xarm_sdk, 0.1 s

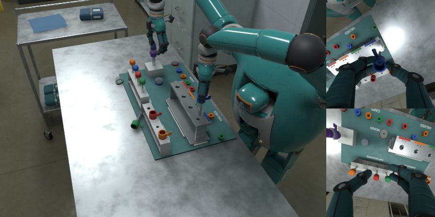R 294 -428 272, 2 2 -100, -3 100 1, 38, tips 0 -28 146, 12 27 147, -12 27 146. L 329 -87 251, 3 -1 -100, 73 68 1, 21, tips 0 19 145, 12 -18 146, -12 -21 146. Base. Camera 942 547 945, -43 -62 -65, -82 57 0
right.set_servo_cartesian([294.3, -427.7, 271.9, 179.2, 1.2, -178.4])
right.set_gripper_position(258)
right.move_thumb(0.0, -28.5, 145.9)
right.move_index(11.5, 26.9, 147.1)
right.move_middle(-11.5, 27.1, 146.1)
left.set_servo_cartesian([328.5, -86.6, 251.4, 179.3, 1.8, 132.9])
left.set_gripper_position(144)
left.move_thumb(0.0, 18.8, 144.6)
left.move_index(11.5, -18.4, 145.6)
left.move_middle(-11.5, -21.0, 146.3)
base.move(0.0, 0.0, 0.0)

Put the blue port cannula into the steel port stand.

right.set_servo_cartesian([293.2, -432.1, 271.5, 180.0, 0.4, -179.1])
right.set_gripper_position(259)
right.move_thumb(0.0, -28.0, 146.1)
right.move_index(11.5, 27.2, 147.3)
right.move_middle(-11.5, 27.6, 146.3)
left.set_servo_cartesian([323.4, -92.5, 233.9, 179.7, 0.5, 136.3])
left.set_gripper_position(43)
left.move_thumb(0.0, -8.0, 131.7)
left.move_index(11.5, 0.8, 138.2)
left.move_middle(-11.5, 3.3, 136.3)
